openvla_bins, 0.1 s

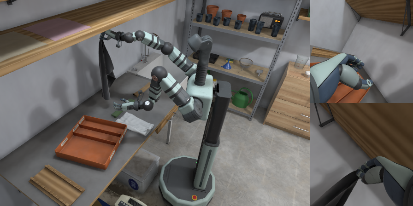R -366 -446 1500, -77 32 56, -57 -75 -35, 0, tips 15 44 100, 18 48 105, 4 43 104, -10 41 103. L -240 -9 1411, -74 -33 58, 67 -45 59, 44, tips 12 -11 105, 18 -68 105, 4 -68 106, -11 -68 102. Base. Camera 2039, 3 -78 -62

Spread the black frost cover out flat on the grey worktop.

127 129 128 128 128 128 0 128 128 128 128 128 128 128 128 128 128 128 128 127 129 128 128 128 128 141 128 128 128 128 128 128 128 128 128 128 128 128 125 127 127
